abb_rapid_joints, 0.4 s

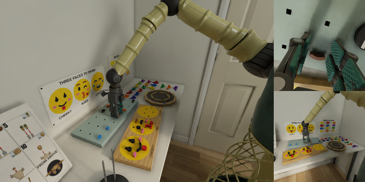R joints 129 32 11 97 -47 -40 53, 759 -397 45, 0 0 -100, -54 -84 0, 38. Torso joints 568. Base. Camera 751 277 510, -15 -89 -43, -99 16 0
MoveAbsJ [128.7,31.5,11.2,97.1,-46.9,-40.5,53.5], vmax, fine, tool0;
g_MoveTo 38.1;
Set_torso [568.4];
Set_base [0.0,0.0,0.0];

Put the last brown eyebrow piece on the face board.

g_MoveTo 20.1;
Set_base [0.1,0.0,0.0];
